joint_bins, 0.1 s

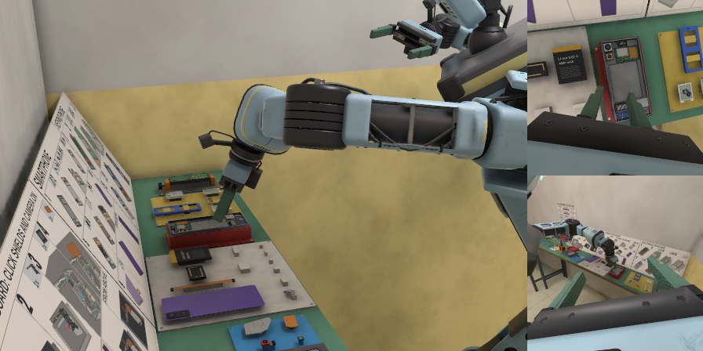R joints 114 120 -62 140 -4 39 -84, 322 -291 361, 54 84 -7, 79 -48 37, 110. L joints 130 26 -107 91 -105 71 77, 628 132 65, 41 7 -91, 14 -99 -1, 42. Torso joints 380. Base. Camera 195 1258 501, 28 -92 -29, -96 -28 -4

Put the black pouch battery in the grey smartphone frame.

128 128 128 128 128 128 128 255 130 134 126 131 130 119 111 173 128 128 128 128
